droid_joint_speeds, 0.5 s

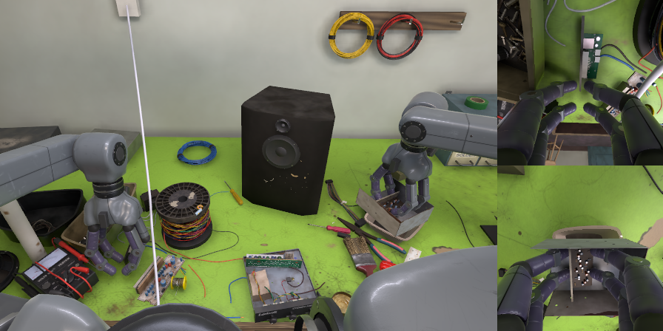R joints 82 48 -93 102 83 -83 -155, 653 -194 57, 0 -1 -100, -87 -49 1, 32, tips 22 -25 174, 22 26 175, -22 26 175, -22 -26 175. L joints 101 82 -119 91 -86 86 -81, 471 484 29, -26 -1 -97, 2 -100 0, 11, tips 22 15 176, 22 -15 176, -22 -15 176, -22 16 176. Torso joints 566. Camera 13 193 643, 81 0 -59, 1 -100 1

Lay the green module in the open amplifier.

[0.00, 0.00, 0.00, 0.00, 0.00, 0.00, 0.00, 0.88, 0.000, -0.050, 0.023, 0.000, 0.077, 0.045, 0.000, 0.074, 0.041, 0.000, -0.074, 0.041, 0.00, 0.00, 0.00, 0.00, 0.00, 0.00, 0.00, 0.99, 0.000, -0.009, 0.001, 0.000, 0.010, 0.000, 0.000, 0.007, 0.000, 0.000, -0.012, 0.000, 0.000]
